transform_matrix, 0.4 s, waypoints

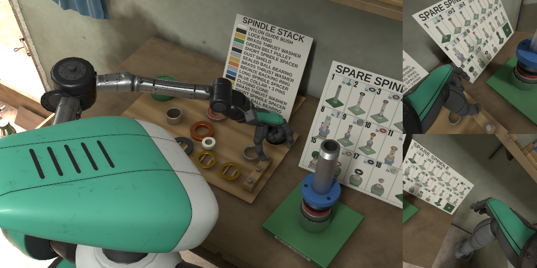R 466 -406 405, 2 0 -100, 100 3 2, 96, tips 15 -12 123, 21 106 124, 4 106 125, -13 107 122, -28 104 102. L 552 27 114, -13 -32 -94, -91 42 -2, 41, tips 15 -10 125, 15 -89 125, 6 -44 74, -10 -41 66, -21 -39 59. Base. Camera -149 -341 1050, 51 44 -74, 61 -79 -5
right matrix: -0.032 0.999 0.021 0.466 0.999 0.032 0.000 -0.406 -0.001 0.021 -1.000 0.405; gripper: 0.096; thumb: 0.015 -0.012 0.123; index: 0.021 0.106 0.124; middle: 0.004 0.106 0.125; ring: -0.013 0.107 0.122; little: -0.028 0.104 0.102
left matrix: -0.397 -0.909 -0.132 0.552 -0.850 0.418 -0.322 0.027 0.348 -0.016 -0.937 0.114; gripper: 0.041; thumb: 0.015 -0.010 0.125; index: 0.015 -0.089 0.125; middle: 0.006 -0.044 0.074; ring: -0.010 -0.041 0.066; little: -0.021 -0.039 0.059
base: 0.000 0.000 0.000

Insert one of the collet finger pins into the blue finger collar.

left matrix: -0.314 -0.946 -0.076 0.575 -0.906 0.323 -0.272 0.072 0.282 -0.017 -0.959 0.100; gripper: 0.018; thumb: 0.015 -0.025 0.125; index: 0.015 -0.068 0.125; little: -0.021 -0.040 0.059
